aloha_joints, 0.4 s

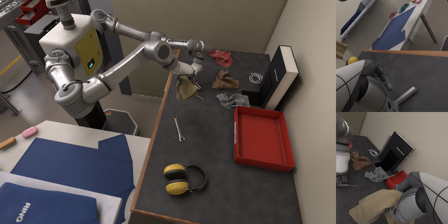R joints 89 67 -64 102 83 -70 37, 716 -224 1200, 0 0 -100, 93 36 0, 0, tips 19 50 132, 25 60 135, 6 58 134, -11 56 130. L joints 68 18 -29 60 84 -96 -77, 736 22 967, 14 -8 -99, 48 88 0, 12, tips 16 -31 122, 18 -71 124, 7 -47 80, -11 -44 71. Torso joints 717. Base. Camera 788 -873 1820, -14 61 -78, 98 21 -1
[1.195, 0.312, -0.503, 1.046, 1.466, -1.671, -1.342, 0.12, 0.016, -0.031, 0.122, 0.018, -0.071, 0.124, 0.007, -0.047, 0.080, -0.011, -0.044, 0.071, 1.554, 1.169, -1.120, 1.781, 1.456, -1.221, 0.642, 0.00, 0.019, 0.050, 0.132, 0.025, 0.060, 0.135, 0.006, 0.058, 0.134, -0.011, 0.056, 0.130, 0.717, 0.000, 0.000, 0.000]

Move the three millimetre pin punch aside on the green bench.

[1.238, 0.275, -0.515, 0.933, 1.458, -1.651, -1.429, 0.12, 0.016, -0.031, 0.122, 0.018, -0.071, 0.123, 0.007, -0.047, 0.080, -0.010, -0.044, 0.071, 1.556, 1.174, -1.118, 1.776, 1.459, -1.228, 0.639, 0.00, 0.020, 0.064, 0.126, 0.023, 0.049, 0.131, 0.006, 0.054, 0.133, -0.011, 0.056, 0.130, 0.717, 0.000, 0.000, 0.000]
